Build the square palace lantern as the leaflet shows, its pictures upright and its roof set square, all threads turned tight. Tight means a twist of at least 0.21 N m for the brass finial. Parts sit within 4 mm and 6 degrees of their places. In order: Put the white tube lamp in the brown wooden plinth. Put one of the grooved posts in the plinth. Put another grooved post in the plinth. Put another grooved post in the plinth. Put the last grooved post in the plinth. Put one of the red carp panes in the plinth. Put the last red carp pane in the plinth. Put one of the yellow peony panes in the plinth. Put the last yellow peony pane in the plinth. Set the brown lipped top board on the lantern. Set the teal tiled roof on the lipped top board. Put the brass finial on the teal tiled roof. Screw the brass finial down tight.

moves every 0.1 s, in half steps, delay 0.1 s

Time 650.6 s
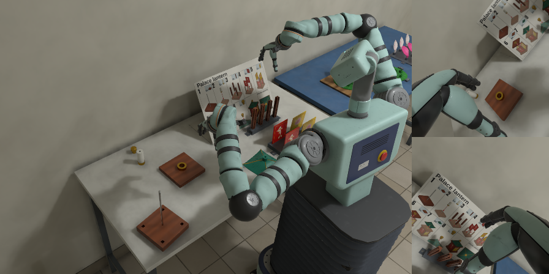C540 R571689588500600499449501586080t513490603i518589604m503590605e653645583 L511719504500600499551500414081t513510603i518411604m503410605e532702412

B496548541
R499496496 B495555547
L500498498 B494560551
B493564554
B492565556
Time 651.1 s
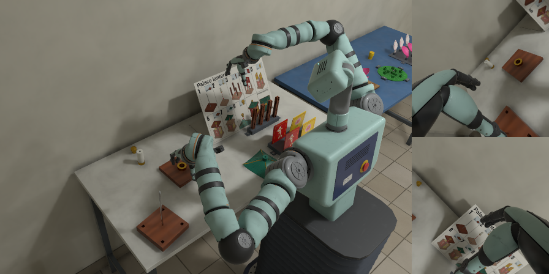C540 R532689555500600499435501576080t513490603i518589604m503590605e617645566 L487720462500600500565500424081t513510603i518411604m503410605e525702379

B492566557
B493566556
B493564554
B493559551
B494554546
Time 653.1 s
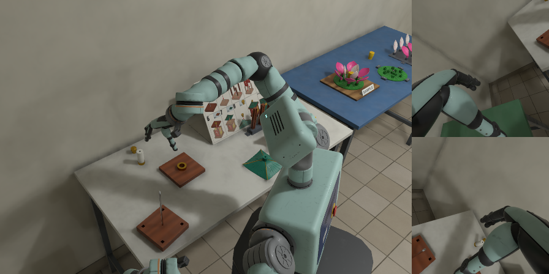C540 R472689465501600499412501547080t513490603i518589604m503590605e547645508 L464720362500600500588500453081t513510603i518411604m503410605e530702299

R501502496492506500500
R502506492484510500500e497504503
R502510490474516498500e501502504
R500512490464524498500e499504506
R497514487456532496500e497508512
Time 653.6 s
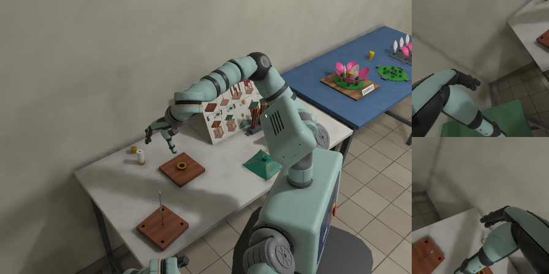C540 R472691463501599487416508553080t513490603i518589604m503590605e547645508 L464720362500600500588500453081t513510603i518411604m503410605e530702299

R496516483448538494500e495510511
R492514482440546492500e496512516
R490510481433556488500e496514518
R486504482426564485500e498514518
R480502487419574479500e497516520
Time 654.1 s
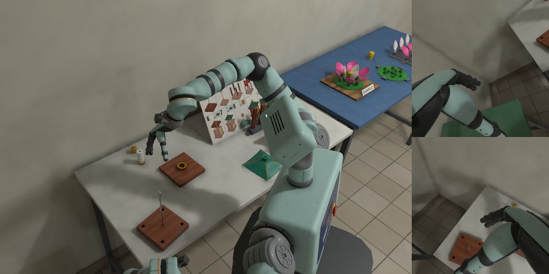C540 R469694457494583445439540568080t513490603i518589604m503590605e546648512 L464720362500600500588500453081t513510603i518411604m503410605e530702299

R473496492412582471500e497518522
R467490502408590464500e497518522
R459486515403596459500e498520524
R454484530400600452500e500520525
R450488546396604445500e498524526
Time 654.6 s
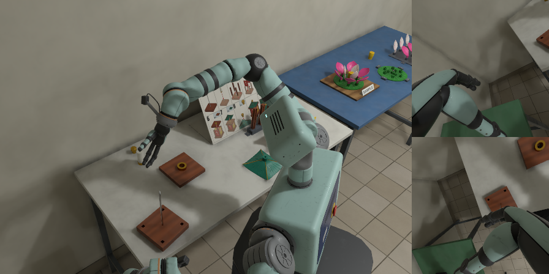C540 R458692455443524422510597522080t513490603i518589604m503590605e546652518 L464720362500600500588500453081t513510603i518411604m503410605e530702299

R449492562391606440500e500524527
R449500576385606436500e502522525
R452508590382604435500e502522525
R458516599379602437500e506522526
R465524605379600439500e506524526
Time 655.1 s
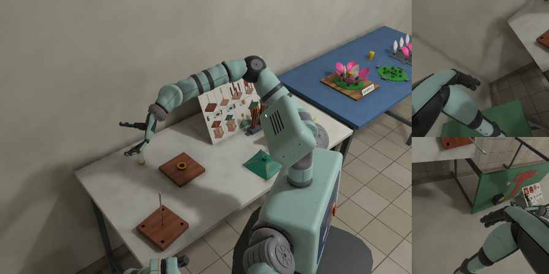C540 R442691476403522489519542411080t513490603i518589604m503590605e547658525 L464720362500600500588500453081t513510603i518411604m503410605e530702299

R472532611377598445500
R482538613380596451500
R490542613383594456500
R499546611389592464500
R506550606396588472500e506522520
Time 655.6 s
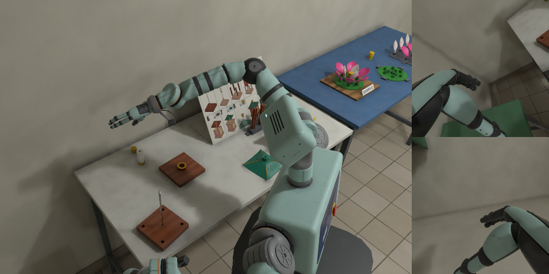C540 R435702504431571513440454434080t513490603i518589604m503590605e548663531 L464720362500600500588500453081t513510603i518411604m503410605e530702299

R513550602405584478500e505518515
R519548595413582484500e505516514
R523548586425576487500e501518513
R527546576435568489500e504514511
R529540562446560494500e504508507
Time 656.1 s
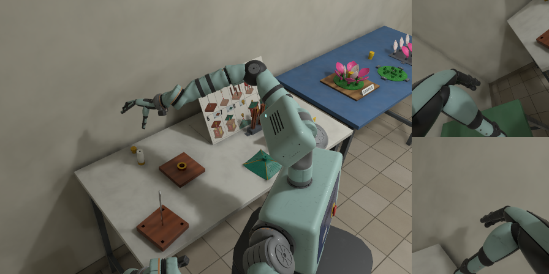C540 R439717531449585484420461546080t513490603i518589604m503590605e551668536 L464720362500600500588500453081t513510603i518411604m503410605e530702299

R527534551456552496500e503510507
R525526541466542496500e499510506
R520520529476532496500e500502500
R514512520484520498500e496506501
R508504510492510498500e498506501
